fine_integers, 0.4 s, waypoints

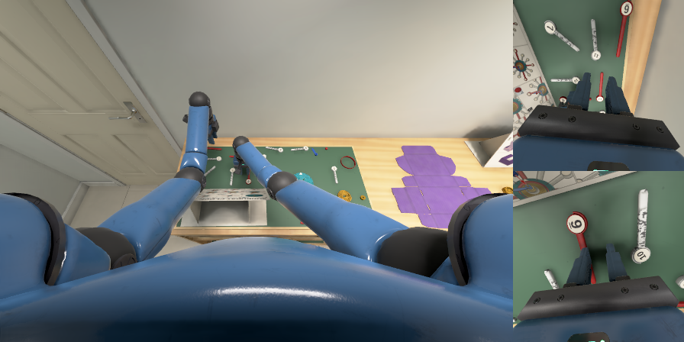R 538 66 32, -10 -1 -100, 2 100 -1, 28. L 642 220 190, 0 0 -100, 97 -23 0, 28. Base. Head 0 62. Camera 93 0 870, 47 0 -88, 0 -100 0
53814,6619,3172,-385,-30450,172,2839,64170,21965,19001,24616,19510,-25,2783,0,0,0,4,10784

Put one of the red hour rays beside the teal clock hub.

54196,5785,6121,-355,-30425,21,2839,64309,21968,18988,24621,19513,-37,2783,39,9,-1,-2,10785
